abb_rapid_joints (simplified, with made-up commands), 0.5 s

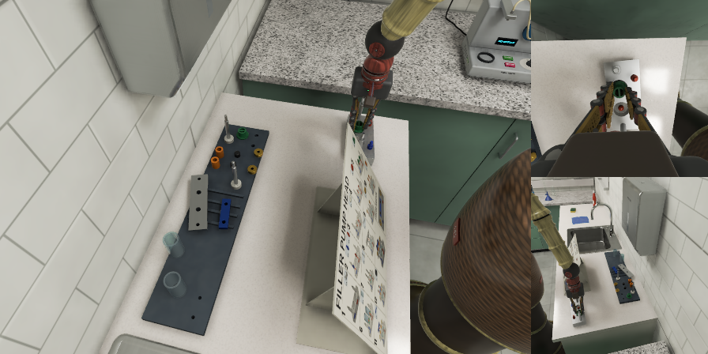R joints 30 23 42 93 -15 19 67, 470 -284 70, 1 -11 -99, -99 -12 1, 23. Torso joints 431. Base. Camera 480 479 779, 21 -56 -81, -94 -33 -1
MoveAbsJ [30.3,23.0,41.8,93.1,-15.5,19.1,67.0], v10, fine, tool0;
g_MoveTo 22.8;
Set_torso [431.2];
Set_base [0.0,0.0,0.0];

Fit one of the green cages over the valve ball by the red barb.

MoveAbsJ [32.1,26.1,39.3,92.1,-5.3,21.6,55.6], v30, fine, tool0;
g_MoveTo 17.1;
